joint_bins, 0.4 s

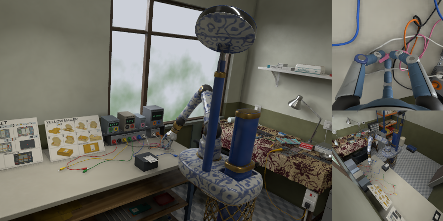R joints 36 49 27 112 8 13 -12, 538 -29 24, 26 31 -91, 94 -29 18, 12, tips 0 -15 147, 11 7 146, -12 8 147. Torso joints 528. Base. Camera -876 1141 818, 75 -61 -26, -61 -79 9

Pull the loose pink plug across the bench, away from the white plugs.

128 129 128 128 128 127 128 17 128 128 128 128 128 128 128 128 128 128 128 128 128
